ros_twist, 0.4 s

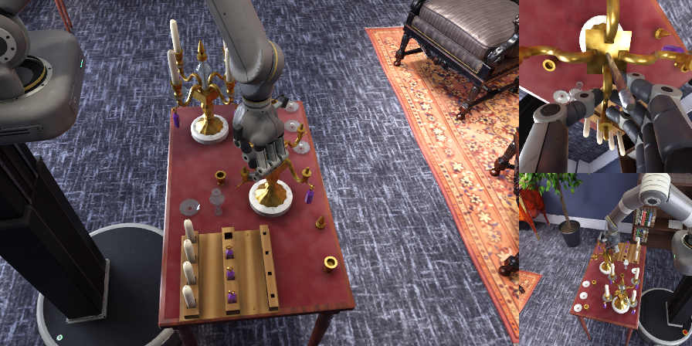R 535 -103 200, 1 -8 -100, 59 -81 7, 7, tips 0 -15 175, 30 14 177, 0 15 178, -30 12 177. Base. Camera 421 -699 917, 12 62 -78, 98 -17 2

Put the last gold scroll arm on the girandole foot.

twist: {linear: {x: 0.000, y: 0.000, z: -0.003}, angular: {x: 0.00, y: 0.00, z: 0.00}}
gripper: {position: 0.010}
thumb: {thumb_x: 0.000, thumb_y: -0.035, thumb_z: 0.012}
index: {index_x: 0.000, index_y: 0.019, index_z: 0.005}
middle: {middle_x: 0.000, middle_y: 0.033, middle_z: 0.010}
ring: {ring_x: 0.000, ring_y: 0.017, ring_z: 0.005}
cmd_vel: {linear: {x: 0.000, y: 0.000}, angular: {z: 0.000}}
